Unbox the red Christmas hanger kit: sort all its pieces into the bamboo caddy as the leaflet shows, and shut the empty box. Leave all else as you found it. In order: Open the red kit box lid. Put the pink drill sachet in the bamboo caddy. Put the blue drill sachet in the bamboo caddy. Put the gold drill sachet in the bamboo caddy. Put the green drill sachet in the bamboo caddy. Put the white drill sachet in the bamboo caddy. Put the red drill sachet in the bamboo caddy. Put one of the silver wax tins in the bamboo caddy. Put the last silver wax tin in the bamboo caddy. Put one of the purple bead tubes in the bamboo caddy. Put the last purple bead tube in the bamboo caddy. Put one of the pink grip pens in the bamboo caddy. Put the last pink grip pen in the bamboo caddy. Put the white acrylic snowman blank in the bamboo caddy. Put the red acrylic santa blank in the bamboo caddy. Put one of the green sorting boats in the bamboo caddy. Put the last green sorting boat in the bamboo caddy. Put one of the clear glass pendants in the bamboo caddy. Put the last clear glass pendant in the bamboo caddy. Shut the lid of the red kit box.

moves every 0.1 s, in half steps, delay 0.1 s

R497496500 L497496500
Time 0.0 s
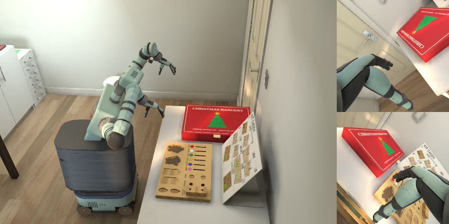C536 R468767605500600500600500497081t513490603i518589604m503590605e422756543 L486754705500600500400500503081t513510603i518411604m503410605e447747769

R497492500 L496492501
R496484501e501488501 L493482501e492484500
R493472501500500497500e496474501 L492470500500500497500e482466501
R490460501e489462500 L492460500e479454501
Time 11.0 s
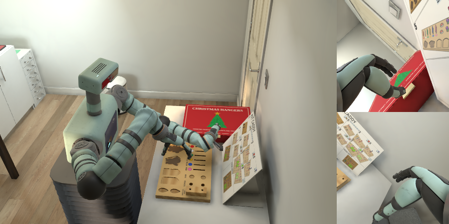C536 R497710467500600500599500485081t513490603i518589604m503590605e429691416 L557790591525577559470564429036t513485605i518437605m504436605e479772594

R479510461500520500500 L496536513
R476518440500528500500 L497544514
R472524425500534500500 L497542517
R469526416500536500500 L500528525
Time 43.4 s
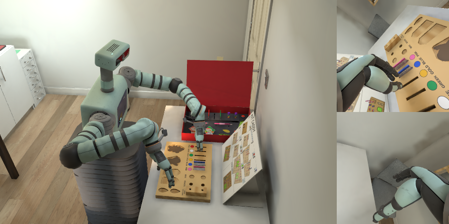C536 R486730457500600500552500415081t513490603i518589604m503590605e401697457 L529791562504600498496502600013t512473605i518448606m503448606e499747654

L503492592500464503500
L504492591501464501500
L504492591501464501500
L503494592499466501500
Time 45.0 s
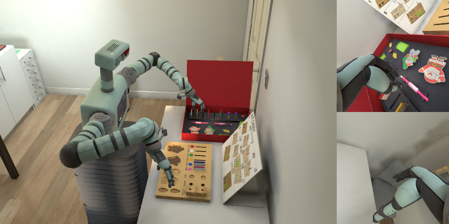C536 R486730457500600500552500415081t513490603i518589604m503590605e402698457 L533790644501600500408501540013t512474605i518448606m503448606e466729710

L503510583500468500500
L502518562501474501500
L501526538501484501500
L500518517
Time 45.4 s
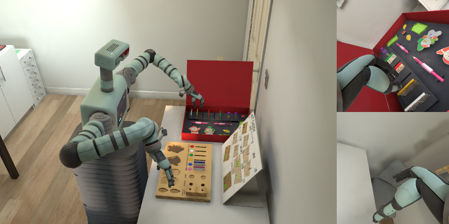C536 R486729457500600500552500415081t513490603i518589604m503590605e402698457 L534793662500600499401500517013t512474605i518448606m503448606e459726713

hold
hold
hold
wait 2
L499498499
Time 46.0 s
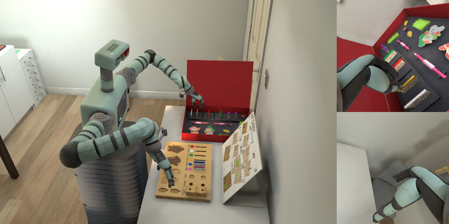C536 R486730457500600500552500415081t513490603i518589604m503590605e402698457 L535796664500600500401500514013t512474605i518448606m503448606e459727714

hold
hold
L496516499
L494538497
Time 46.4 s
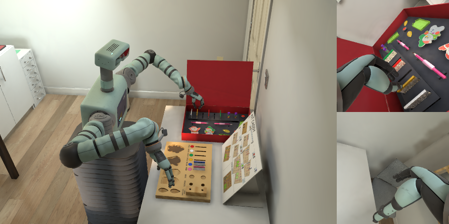C536 R486729457500600500552500415081t513490603i518589604m503590605e402698457 L535796663500600500401500514013t512474605i518448606m503448606e459727714

L494544500
L497538500
L499522501
hold
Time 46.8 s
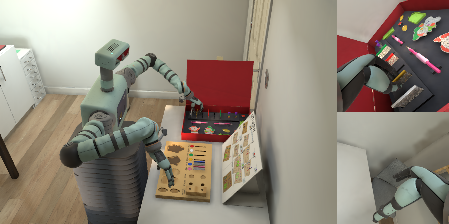C536 R486730457500600500552500415081t513490603i518589604m503590605e402698457 L534806663500600500401500514013t512474605i518448606m503448606e460733713

hold
Lt501495500i500504500m500504500
Lt501493500i500506500m500506500
Lt500493500i500506500m500506500
Lt500494499i500507499m500507499
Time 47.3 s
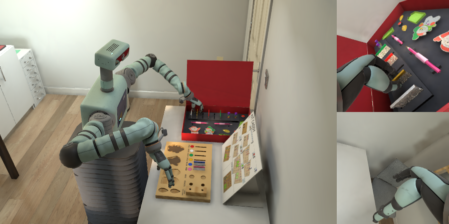C536 R486729457500600500552500415081t513490603i518589604m503590605e402698457 L534806663500600500401500514007t513470605i518451606m503451606e460734713

Lt500497499i500503499m500502499
Lt501493497i499504498m500502498
Lt501490496i499505498m500502498
hold
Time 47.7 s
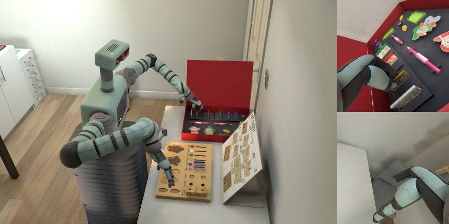C536 R486730457500600500552500415081t513490603i518589604m503590605e402698457 L534806663500600500401500514001t513468605i518454605m503454606e460734713

Lm500503499
L497494500i500506498
L497474500t501492498
L499450499
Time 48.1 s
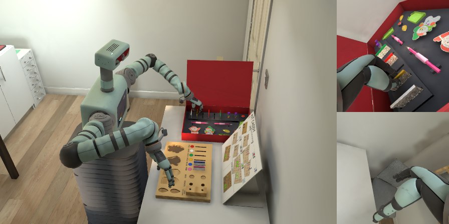C536 R486730457500600500552500415081t513490603i518589604m503590605e402698457 L534806663500600500401500514000t513466604i517454606m503453606e460733713

L499426490499504499500
L496416476500510500500
L495436452500520500500
L496464429500532500500
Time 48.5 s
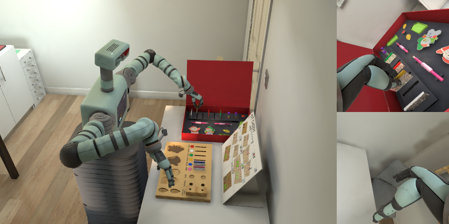C536 R486729457500600500552500415081t513490603i518589604m503590605e402698457 L534792660500600500402500518000t513467605i518454606m503454606e459725714

L496482418500536500500
L497490417500536500500
L496494418500536500500
L494496416499536499500
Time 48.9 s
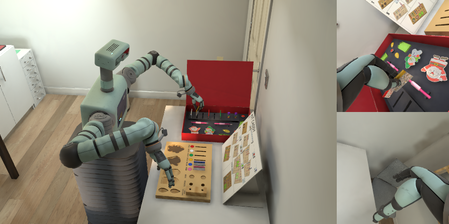C536 R486730457500600500552500415081t513490603i518589604m503590605e402698457 L533787646500600500408500539000t513467605i518454606m503454606e466728710

L494496416499536499500
L496496418500536500500
L496498418500536500500
L494500416497536500500e546516456
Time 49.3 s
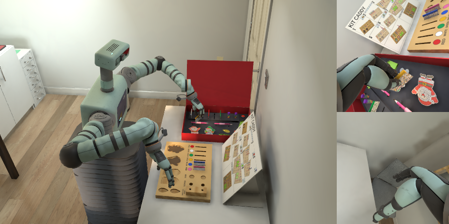C536 R486729457500600500552500415081t513490603i518589604m503590605e402698457 L533786627501600500422500563000t513467605i518454606m503454606e476735702

L494500419497536500500e545516451
L494498419500536500500
L494500419500534500500
L494502416499534499500
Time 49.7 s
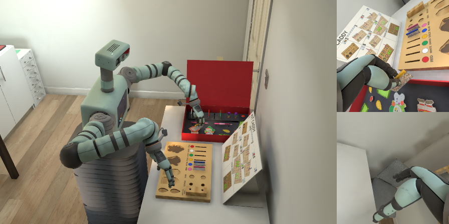C536 R486730457500600500552500415081t513490603i518589604m503590605e402698457 L532787606500600500446500584000t513467605i518454606m503454606e486739691

L494502416499536499500
L494502419499536499500
L494504419499536499500
L494506419500534497500
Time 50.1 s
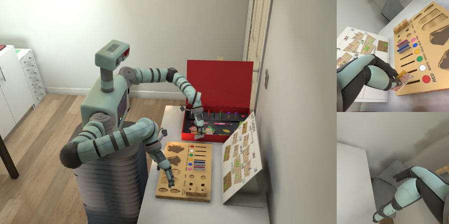C536 R486730457500600500552500415081t513490603i518589604m503590605e402698457 L531788587501600500471501596000t513467605i518454606m503454606e494743676

L493506421499534493500
L490506423499534490500
L487512429500532486500
L487520435499528484500
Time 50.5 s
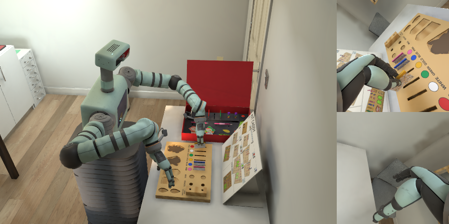C536 R486730457500600500552500415081t513490603i518589604m503590605e401698457 L530790569504600499498501600000t513467605i518454606m503454606e499746659

L491530456497518489500
L495536480499510493500
L497522497
hold
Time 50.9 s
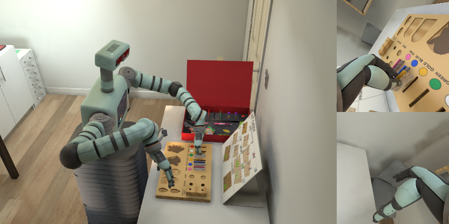C536 R486730457500600500552500415081t513490603i518589604m503590605e402698457 L528797558512599497514501599000t513467605i518454606m503454606e499751648

L499498504
hold
hold
hold
hold
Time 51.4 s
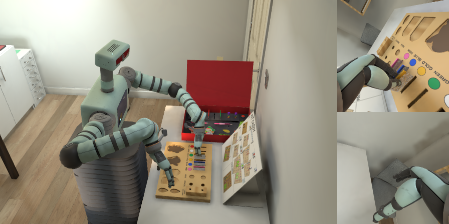C536 R486730457500600500552500415081t513490603i518589604m503590605e401698457 L528798558513599497514501599000t513467605i518454606m503454606e499751648

L499496504
hold
hold
hold
L497500503494500500500
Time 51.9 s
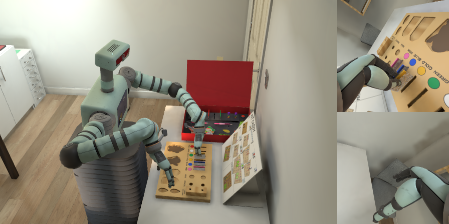C536 R486730457500600500552500415081t513490603i518589604m503590605e401698457 L528798558513599497514501599000t513467605i518454606m503454606e499751649

L497502506490498498500
L497506506
L497510503499500501500
L500512500500500508500
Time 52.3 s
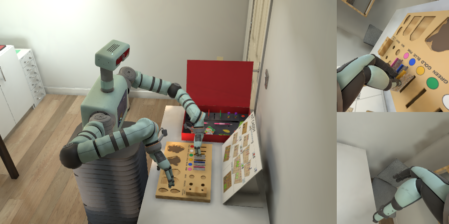C536 R486730457500600500552500415081t513490603i518589604m503590605e402698457 L528800559513599493513505599000t513467605i518454606m503454606e497754651

L503512500503500514500
L504516501503500514500
L506518500501500513500
L504510501500500508500
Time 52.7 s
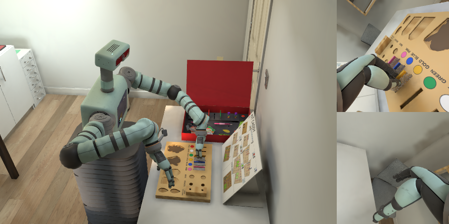C536 R486730457500600500552500415081t513490603i518589604m503590605e401698457 L529804558503600495512505599000t513467605i518454606m503454606e497755647

hold
hold
Lt501493498i499504498m500502499
L497494503t500498499i500501499m500501499
Lt500501500i500499500m500499500
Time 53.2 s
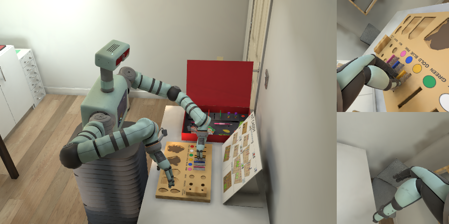C536 R486730457500600500552500415081t513490603i518589604m503590605e401698457 L529805558501600495512505599000t513467605i518454605m503454606e497756646

L499492501t500501500i500499500m500499500
L499486501t500502500i500498500m500498500
L499478504t500502500i500497500m500497500
L498464507500498500500t500504500i500496500m500496500
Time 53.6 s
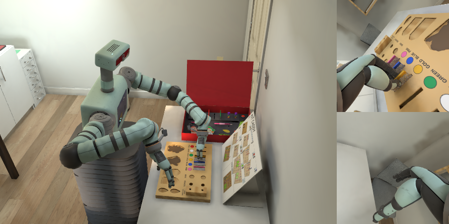C536 R486730457500600500552500415081t513490603i518589604m503590605e401698457 L529804558501600495512505599004t512469605i518452605m503452606e497755646

L501452513500496500500t500502500i500498500m500498500
L512450536500486500500t500503500i500497500m500498500
L523456561500474500500
L528470575500468500500i500499500
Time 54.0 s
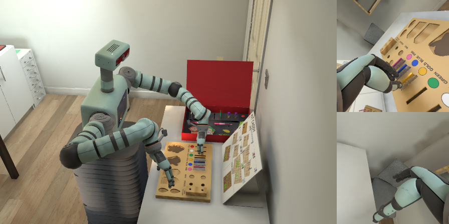C536 R486730457500600500552500415081t513490603i518589604m503590605e401698457 L531795562502600495507505600010t512472605i518449605m503449606e499750651

L533482580501464501500
L533488580501464501500
L531490581501466501500
L531492581501466501500
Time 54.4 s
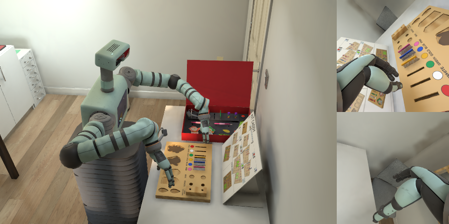C536 R486730457500600500553500415081t513490603i518589604m503590605e401698457 L538790579502600496480505598013t512473605i518448605m503448606e497746667

L533492580500464500500
L531494581501464501500
L531494581501464501500
L533496580501466501500
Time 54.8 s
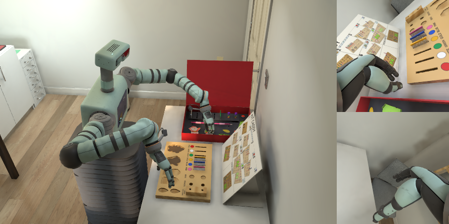C536 R486730457500600500552500415081t513490603i518589604m503590605e401698457 L546789597502600497454504589013t512473605i518448605m503448606e493743679

L533498580501466501500
L533496580500464500500
L533496580501464499500
L531498581503464500500
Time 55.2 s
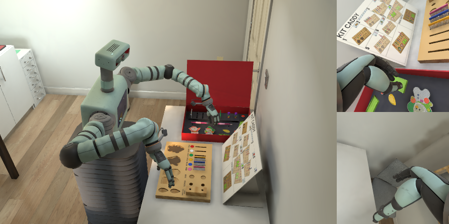C536 R486730457500600500552500415081t513490603i518589604m503590605e401698457 L553789615502600498432503573013t512473605i518448605m503448606e488740687

L531500581501464501500
L531500578500466500500e488486517
L531502578500466500500
L533502580501464501500
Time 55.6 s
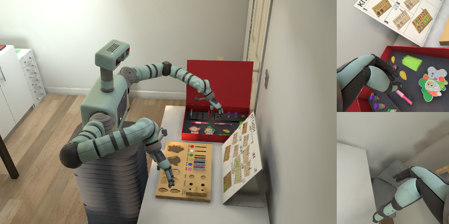C536 R486730457500600500552500415081t513490603i518589604m503590605e401698457 L561789632502600499415502552013t512473605i518448605m503448606e485738693

L533504580501464501500
L533506580500464500500
L531510575500466500500
L522518554500476500500
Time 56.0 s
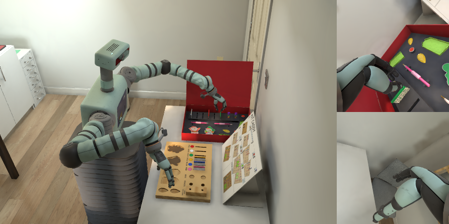C536 R486730457500600500552500415081t513490603i518589604m503590605e401697457 L569791650500600499404501526013t512473605i518448605m503448606e483737695

L511524531500486500500
L504516516
L499504504501498499500
hold
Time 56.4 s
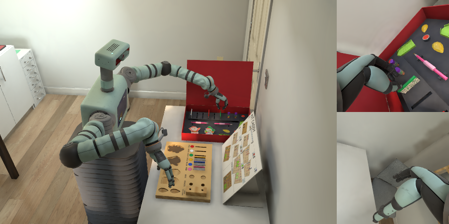C536 R486730457500600500552500415081t513490603i518589604m503590605e401697457 L572795658500600499401500514013t512473605i518448605m503448606e483739694

hold
hold
hold
L499496499
L497496497
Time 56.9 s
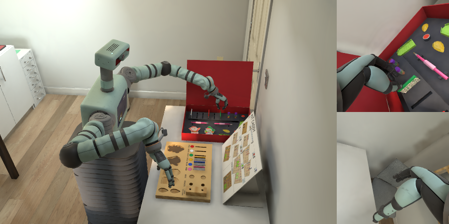C536 R486730457500600500552500415081t513490603i518589604m503590605e401697457 L572796659501600500401501514013t512473605i518448605m503448606e483739694

hold
hold
L497518500501500501500
L496540499
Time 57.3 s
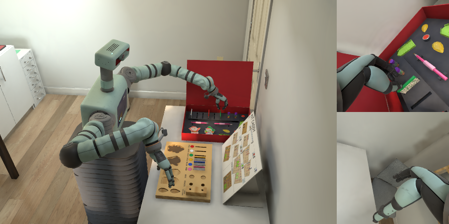C536 R486730457500600500552500415081t513490603i518589604m503590605e401697457 L572796658500600500401501514013t512473605i518448605m503448606e483739694

L496544499
L497540500
L497524503
hold
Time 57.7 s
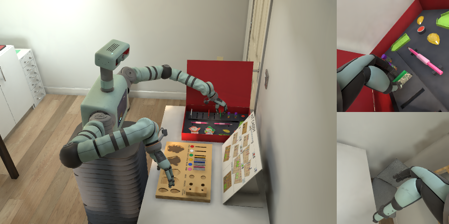C536 R486730457500600500552500415081t513490603i518589604m503590605e401697457 L572806658500600500401500514013t512473605i518448605m503448606e484744692

L497496500
Lt500496500i500503500m501504500
Lt500494500i500505500m501506500
Lt500494500i500505500m500506500
Lt500494500i500505500m500506500
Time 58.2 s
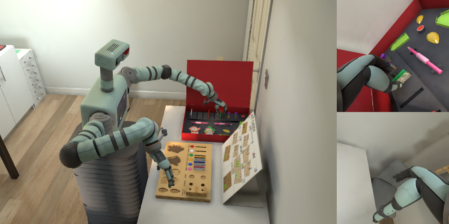C536 R486729457500600500552500415081t513490603i518589604m503590605e401697457 L572806658500600500401500514009t512471605i518449605m503450606e483744692

Lt500494500i500506500
Lt501497499i500503500m500502499
Lt501492497i500503498m500503498
Lt501489495i499505497m500504497
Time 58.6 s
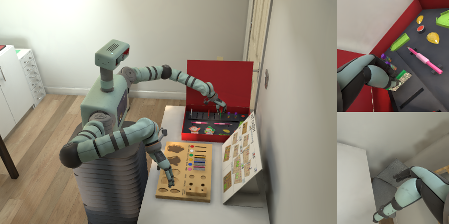C536 R486730457500600500552500415081t513490603i518589604m503590605e401697457 L572806658500600500401500514001t512468606i518454606m503454607e483744692

Lt501489496
L497494500
L497472500t501491497
L497448500
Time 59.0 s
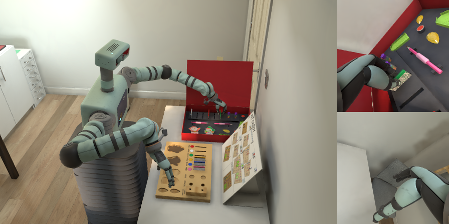C536 R486730457500600500552500415081t513490603i518589604m503590605e401697457 L572806658500600500401500514000t512467605i517454605m503454606e483744692

L494426494500504500500
L489414480500510500500
L479434459500520500500
L470464440500530500500
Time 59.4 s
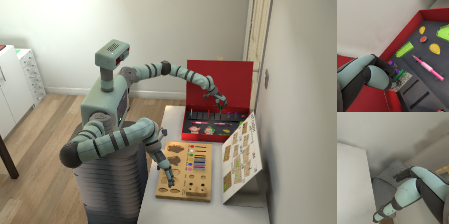C536 R486729457500600500552500415081t513490603i518589604m503590605e401697457 L571794657500600500401500516000t512467605i517454605m503454605e483737695

L467482429500536500500
L466490427499536501500e510496490
L466494427499536501500
L464494429500536500500
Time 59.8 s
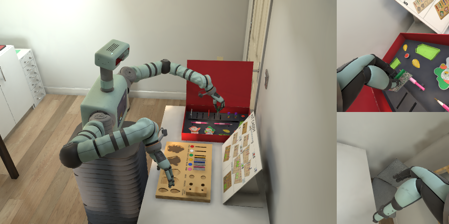C536 R486730457500600500552500415081t513490603i518589604m503590605e402697457 L564787641500600500409500541000t512467605i517454605m503454605e484735694

L464496429500536500500
L467498429497536500500
L467498429497536500500
L466498427500536500500
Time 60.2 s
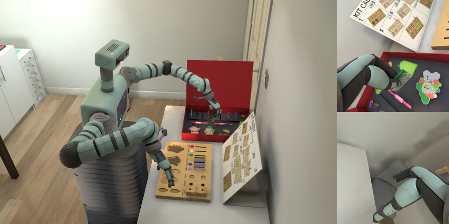C536 R486730457500600500552500415081t513490603i518589604m503590605e401697457 L557786625501600500424500565000t512467605i517454605m503454605e486737691

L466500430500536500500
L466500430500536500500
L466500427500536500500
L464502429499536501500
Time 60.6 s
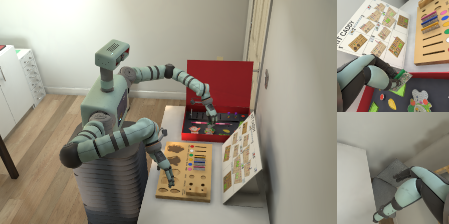C536 R486730457500600500552500415081t513490603i518589604m503590605e401697457 L549787608501600500445500584000t512467605i517454605m503454605e490740684

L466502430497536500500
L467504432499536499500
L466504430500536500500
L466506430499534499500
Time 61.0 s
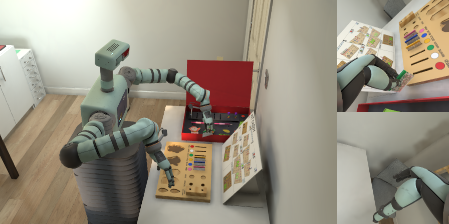C536 R486730457500600500552500415081t513490603i518589604m503590605e401697457 L542788592501600499471501596000t513467605i517454605m503454605e495743675

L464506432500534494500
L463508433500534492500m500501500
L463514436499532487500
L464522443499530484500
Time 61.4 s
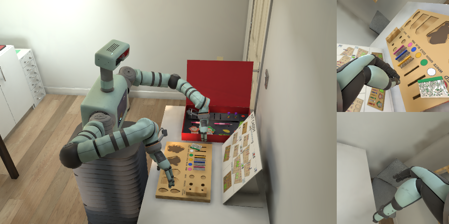C536 R486730457500600500552500415081t513490603i518589604m503590605e401697457 L535790576504600499497501600000t512463604i517456605m503457604e498746663

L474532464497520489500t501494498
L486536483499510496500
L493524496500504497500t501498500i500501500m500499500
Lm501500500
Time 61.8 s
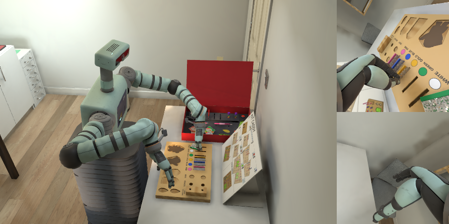C536 R486730457500600500552500415081t513490603i518589604m503590605e401697457 L529798567512599497514501599000t512463604i517455605m503457605e497752656

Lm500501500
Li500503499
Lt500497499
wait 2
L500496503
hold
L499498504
